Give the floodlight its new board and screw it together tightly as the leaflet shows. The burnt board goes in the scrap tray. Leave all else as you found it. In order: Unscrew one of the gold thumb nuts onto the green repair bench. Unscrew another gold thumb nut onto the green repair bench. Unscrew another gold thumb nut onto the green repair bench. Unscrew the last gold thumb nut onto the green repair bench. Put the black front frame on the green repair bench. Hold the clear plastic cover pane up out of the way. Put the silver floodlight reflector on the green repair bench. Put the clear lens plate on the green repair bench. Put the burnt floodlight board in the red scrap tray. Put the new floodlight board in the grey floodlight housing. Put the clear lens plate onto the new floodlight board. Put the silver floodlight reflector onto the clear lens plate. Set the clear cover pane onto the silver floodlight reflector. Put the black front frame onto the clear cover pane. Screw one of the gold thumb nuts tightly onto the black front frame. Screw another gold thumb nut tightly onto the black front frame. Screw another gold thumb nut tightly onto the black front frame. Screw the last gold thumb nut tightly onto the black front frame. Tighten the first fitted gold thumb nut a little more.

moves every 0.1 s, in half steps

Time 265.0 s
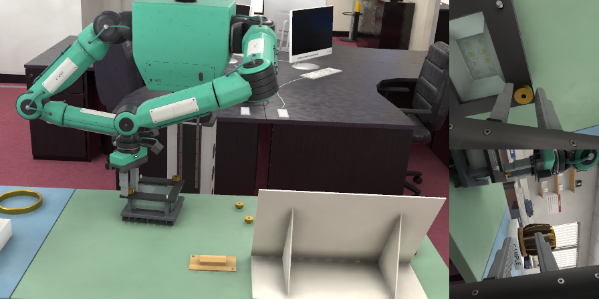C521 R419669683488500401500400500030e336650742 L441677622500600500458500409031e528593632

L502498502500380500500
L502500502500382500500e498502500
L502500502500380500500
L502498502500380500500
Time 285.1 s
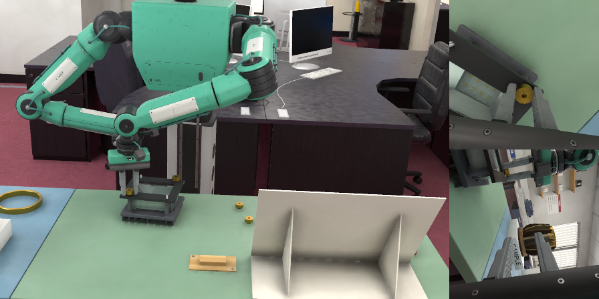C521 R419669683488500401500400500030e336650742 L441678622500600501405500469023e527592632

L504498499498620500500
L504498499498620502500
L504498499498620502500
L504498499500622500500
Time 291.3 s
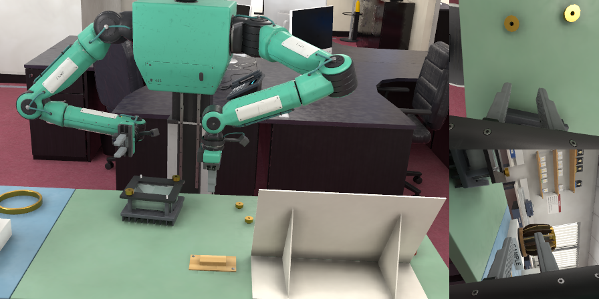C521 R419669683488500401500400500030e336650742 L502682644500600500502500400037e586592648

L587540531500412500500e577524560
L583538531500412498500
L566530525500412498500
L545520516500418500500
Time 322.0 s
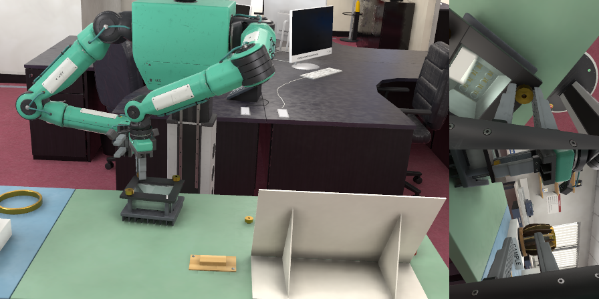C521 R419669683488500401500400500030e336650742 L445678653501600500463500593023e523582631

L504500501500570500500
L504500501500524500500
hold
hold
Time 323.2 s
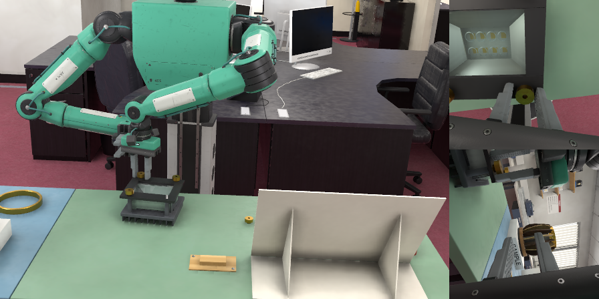C521 R419669683488500401500400500030e336650742 L445679653501600501403501523031e526587631

L502498502500388500500
L502500502500398500469
L502498502498436500500e504504499
L503498504498476500500
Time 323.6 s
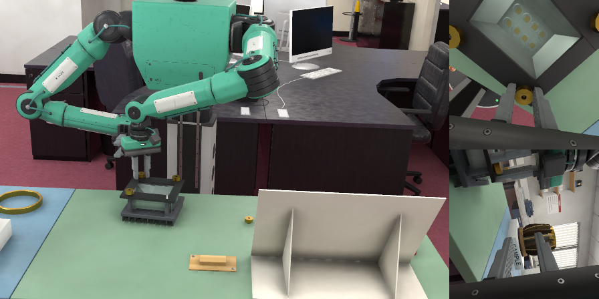C521 R419669683488500401500400500030e336650742 L445679653500600501409501458024e527590632

hold
L502498502500508500500
L502500502500546500500
L502500502500586502500
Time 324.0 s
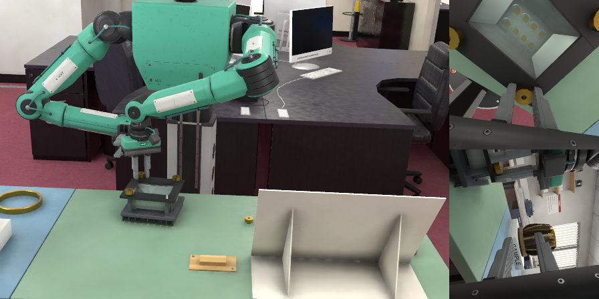C521 R419669683488500401500400500030e336650742 L445679653500600500406501466024e527589632

L502500502500604502500
L503500504500610500500
L504500503500610500500
L504502501500602500500
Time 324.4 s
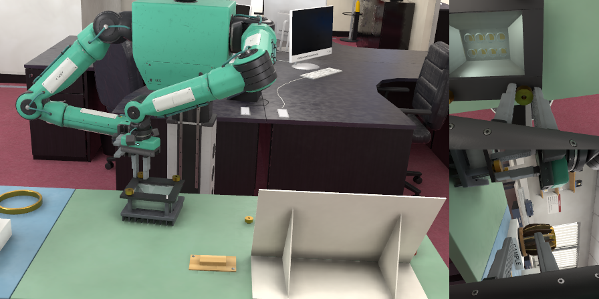C521 R419669683488500401500400500030e336650742 L445679653501600500410501543024e525586631

L504502501500566500500
hold
hold
hold
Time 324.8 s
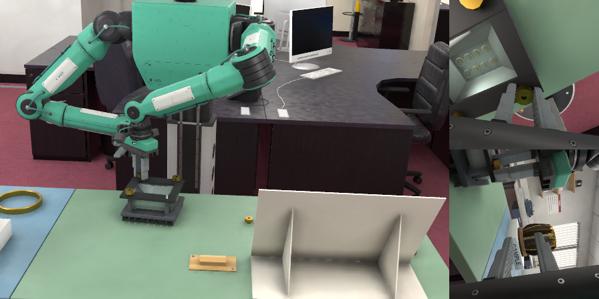C521 R419669683488500401500400500030e336650742 L445679653501600500426501567024e524585631

L504502501500502500512
hold
hold
hold
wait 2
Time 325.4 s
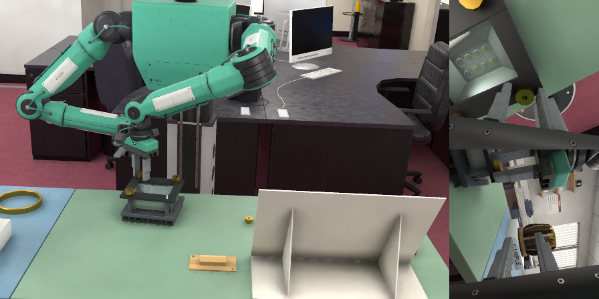C521 R419669683488500401500400500030e336650742 L445679653501600500426500568036e525585631

L504476501500460500500e506488499
L512454500500422500500e522474497
L535448491500406500500
L560460482500406500500
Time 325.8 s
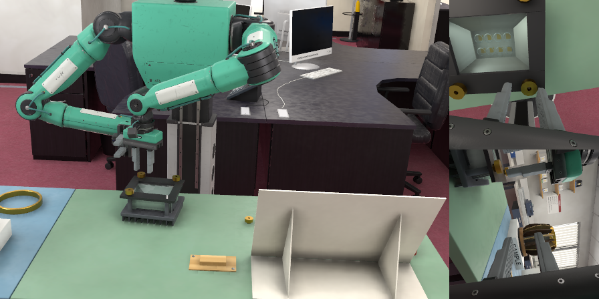C521 R419669683488500401500400500030e336651742 L448672652501600500404500528036e530581631

L581478475500406500500
L595498471500406500500
L599512471500408500500
L599516471500408500500
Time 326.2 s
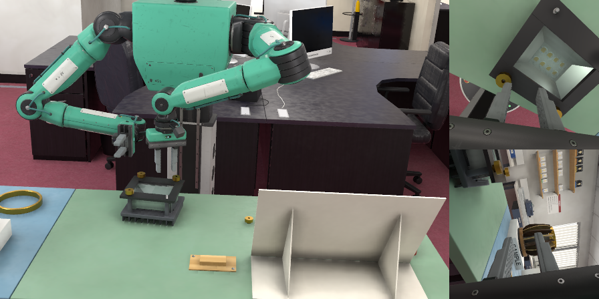C521 R419669683488500401500400500030e336650742 L464670647500600500406500467036e551580633

L597518471500408498500e594508524
L597520471500406498500
L593526471500406500500
L591532472500408500500
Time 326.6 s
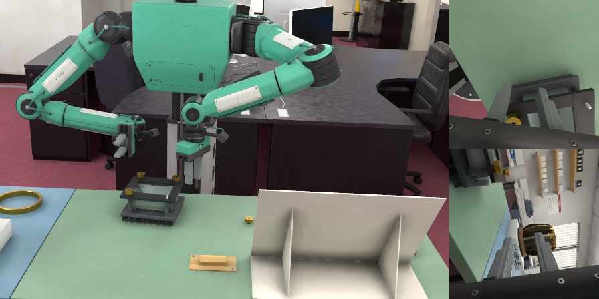C521 R419669683488500401500400500030e336650742 L487675640500600500457500410036e572584640

L593536471500406498500e582522541
L593536471500406498500e572520543
L589536472498408498500e568516543
L591536474500408500500
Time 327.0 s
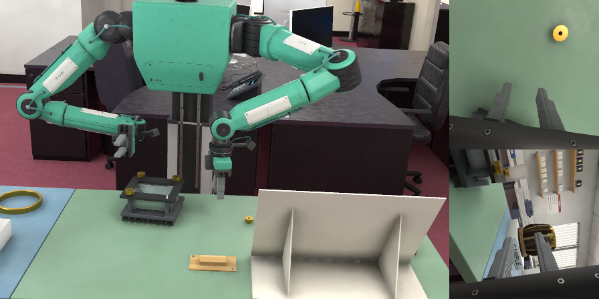C521 R419669683488500401500400500030e336650742 L505682634500600500517500401036e589588649

L591534472500408500500
L587534474500406498500
L570528478500406498500e537516535
L548518485500414500500e524512525
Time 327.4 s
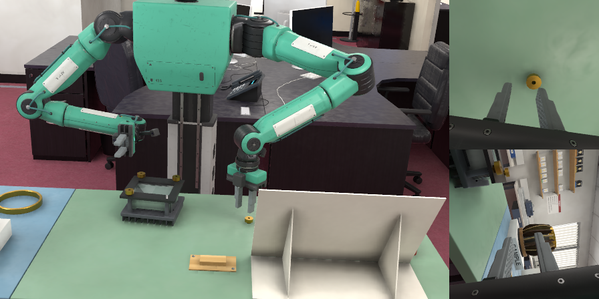C521 R419669683488500401500400500030e336650742 L526690628500600501582500443036e600592660

L521508493498448500500e512506513
L506502499498480498500
hold
hold
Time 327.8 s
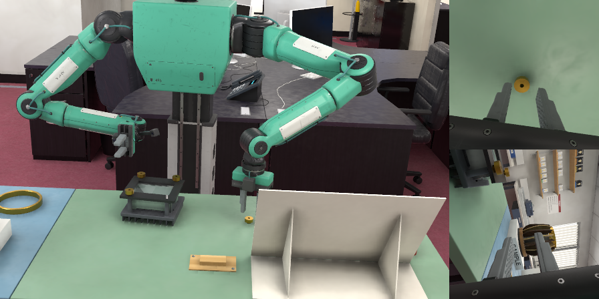C521 R419669683488500401500400500030e336650742 L529692627500600500593500465036e602593661

L500498502500502500500
hold
L498506502500494500500
L494522503500484500500
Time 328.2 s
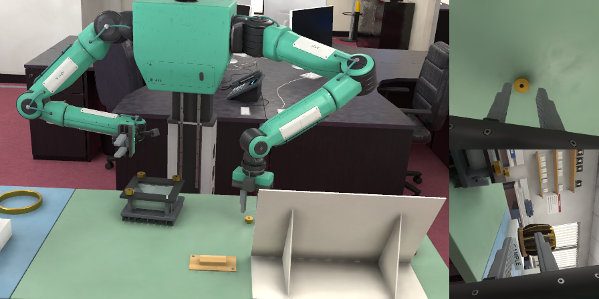C521 R419669683488500401500400500030e336650742 L529692627500600500594500466036e602593661

L495532505500484500500
L498530502
L500518502500498500500
L500506502
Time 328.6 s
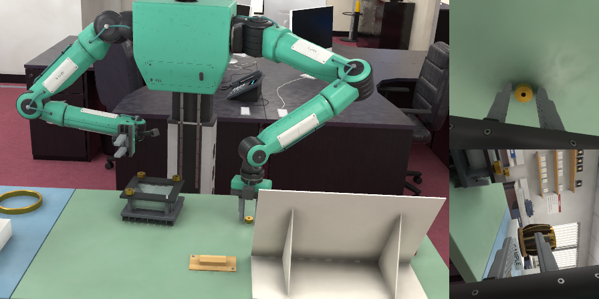C521 R419669683488500401500400500030e336650742 L528698627500600500596500473036e600597660

hold
L500498502500500500464
hold
hold
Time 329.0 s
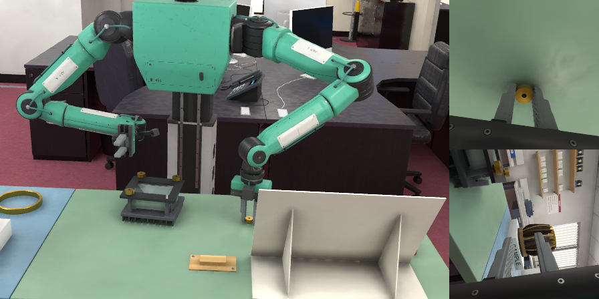C521 R419669683488500401500400500030e336650742 L528699627500600501596500473024e600597660

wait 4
L498498502
hold
L498498502
hold
hold
L476486499498472500500
L451472495498446500500e475502477
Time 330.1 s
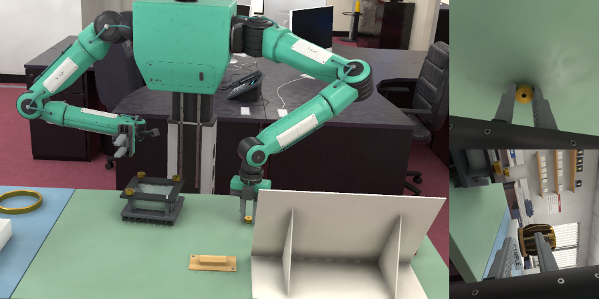C521 R419669683488500401500400500030e336650742 L526698627500600500598500481023e599597660

L428458493500436500500e459502465
L416450491502434500500e452498460
L408448490500434500500
L408448490500436500500
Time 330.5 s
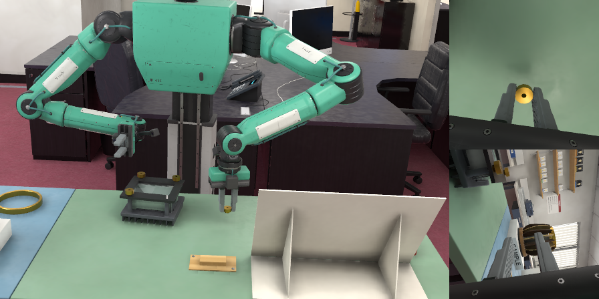C521 R419669683488500401500400500030e336650742 L509688624500600500596500529023e589597651

L410448492500436500500
L410448490500436500500
L410448490500434500500e426492460
L410448490500436500500
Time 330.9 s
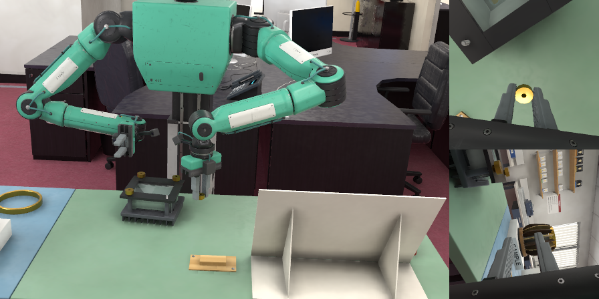C521 R419669683488500401500400500030e336650742 L490677622500600500571500570023e575597643

L408452490500436500500
L410460492500434500500
L427470494500434500500
L447480495500440500500
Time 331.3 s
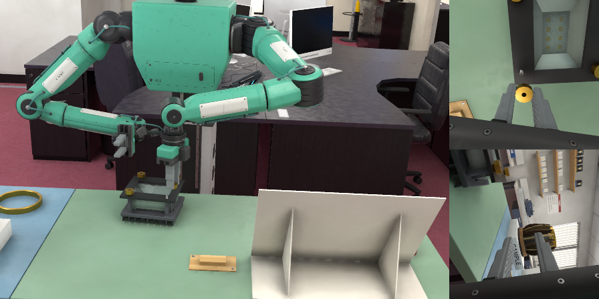C521 R419669683488500401500400500030e336650742 L471669619500600500530500595023e559597637

L473490498500462500500
hold
hold
hold
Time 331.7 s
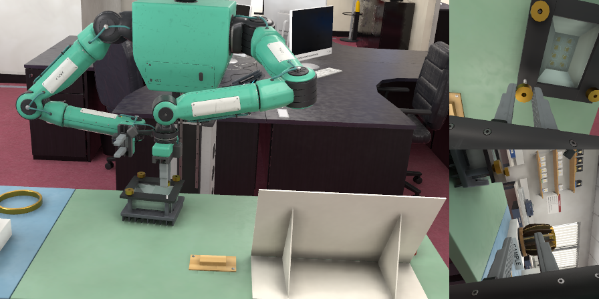C521 R419669683488500401500400500030e336650742 L467668618500600500513500599023e556598636

hold
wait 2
L502500502
L502500502500498500500
hold
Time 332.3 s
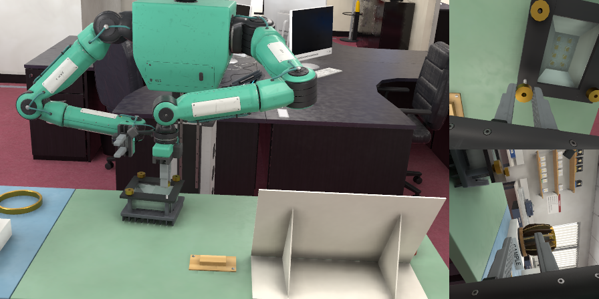C521 R419669683488500401500400500030e336650742 L467668618500600500513500599023e556598636

hold
L505512505498500500500
L507528507
L505530505
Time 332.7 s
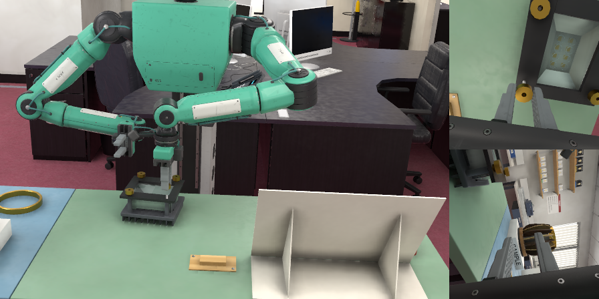C521 R419669683488500401500400500030e336650742 L468671619501600500513500599023e556600636

L502526502
L502520502
L502516502500510502500
L500506502500550502500e498494498
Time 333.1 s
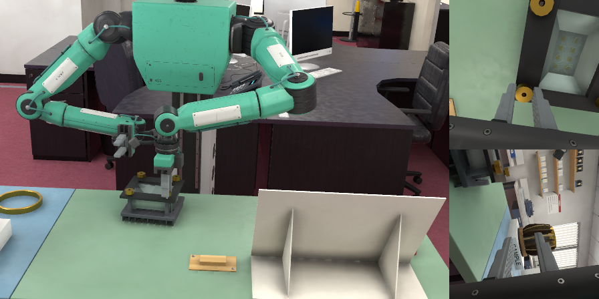C521 R419669683488500401500400500030e336650742 L468676619500600500515500599023e556602637

L501502504498594500500
L501502504498616500500
L503502504500620500500
L503502504500622500500e495480495
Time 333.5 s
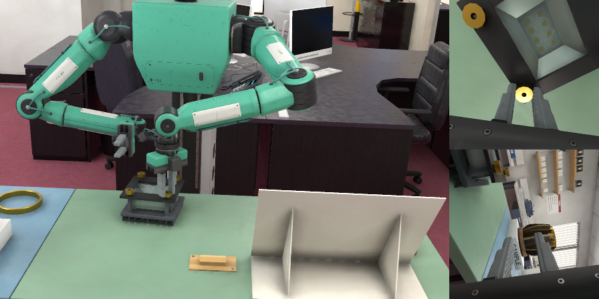C521 R419669683488500401500400500030e336650742 L468676619500600500574500568023e556599636

L503502504498620502500
L503502504500620502500
L503502504500620500500
L503502504500622500500e496482497
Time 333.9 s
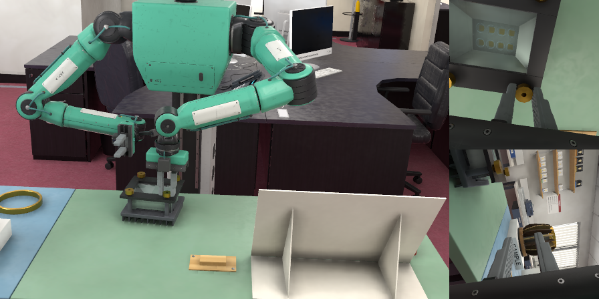C521 R419669683488500401500400500030e336650742 L468676619500600500596500473023e555595635

L502502502500620502500
L502502502500620502500
L502502502500620502500
L502502502500620502500
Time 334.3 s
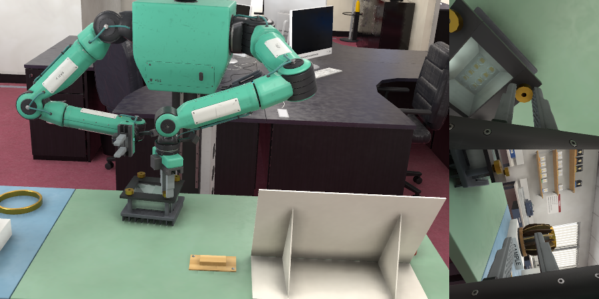C521 R419669683488500401500400500030e336650742 L468676619500600500539500408023e554592634

L502502502500620500500e492490497
L502502502500620500500
L502502502500622500500
L502502502500622500500
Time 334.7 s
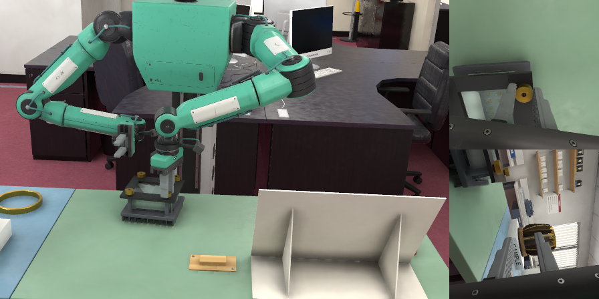C521 R419669683488500401500400500030e336650742 L468676619500600500452500412023e553590634

L502502502500620500500e492488497
L502502502500620500500
L502502502500620500500
L502502502500620500500
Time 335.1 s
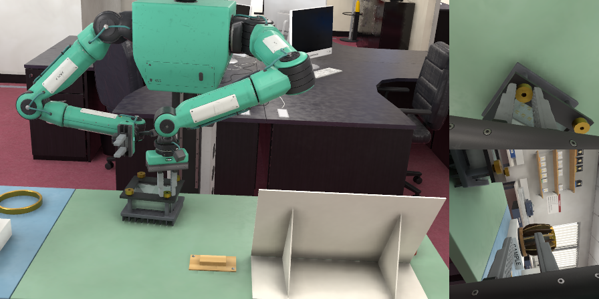C521 R419669683488500401500400500030e336650742 L468676619501600500402501482023e552587634

L502502502500622500500
L502502502500620500500e496490499
L502502502500620500500
L502502502500620500500
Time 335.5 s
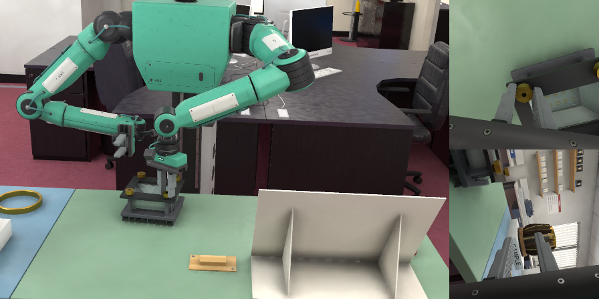C521 R419669683488500401500400500030e336650742 L468676619500600500418501557023e551585633

L502502502500612500500
L502502502500570500500
L502502502500526500500
hold
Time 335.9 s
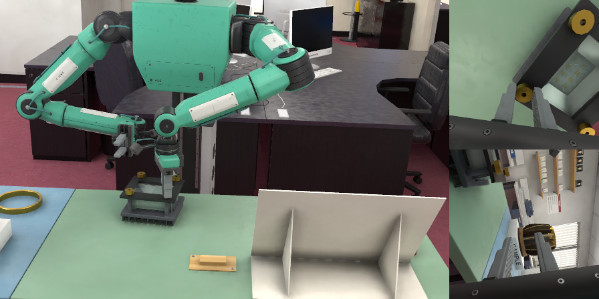C521 R419669683488500401500400500030e336650742 L468676619500600499469501595023e551585633

hold
L504502501500450500510
L504502503500400500508e500502500
L504502503500380500500
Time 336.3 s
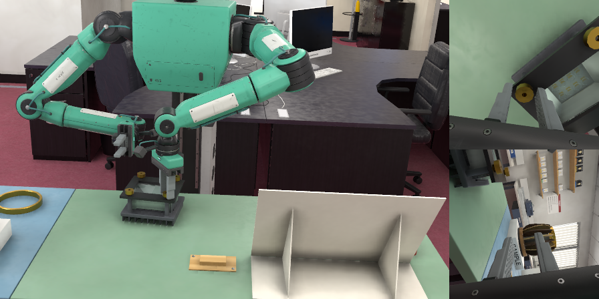C521 R419669683488500401500400500030e336650742 L468677619501600499448501585033e551585633

L500496502500378500500
L500498502500380500500
L502498502500380500500
L502500502500382500500
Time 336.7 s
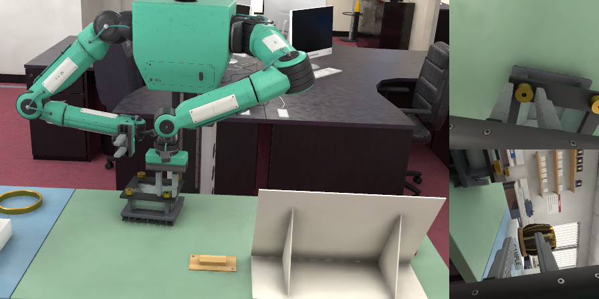C521 R419669683488500401500400500030e336650742 L468677619501600500401501512031e552587633

L502498502500380500500e504508501
L500498502500380500500
L500498502500380500500
L500498502500382500500
